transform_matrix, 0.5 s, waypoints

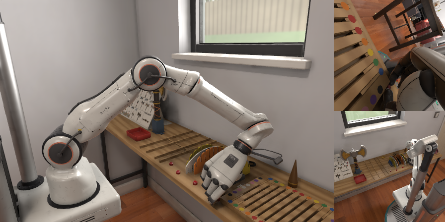R 477 -254 2, -10 38 -92, -96 -26 0, 2, tips 24 49 155, 26 82 156, 9 62 98, -14 58 87, -30 57 79. Base. Camera -50 -785 555, 51 81 -29, 84 -55 -4
matrix: 0.244 -0.965 -0.099 0.477 -0.889 -0.264 0.375 -0.254 -0.388 -0.004 -0.922 0.002; gripper: 0.002; thumb: 0.024 0.049 0.155; index: 0.026 0.082 0.156; middle: 0.009 0.062 0.098; ring: -0.014 0.058 0.087; little: -0.030 0.057 0.079
base: 0.000 0.000 0.000

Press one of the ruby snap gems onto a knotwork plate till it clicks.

matrix: 0.245 -0.965 -0.095 0.476 -0.890 -0.263 0.372 -0.253 -0.384 -0.006 -0.923 0.025; gripper: 0.000; thumb: 0.025 0.054 0.153; index: 0.026 0.076 0.154; little: -0.029 0.057 0.079
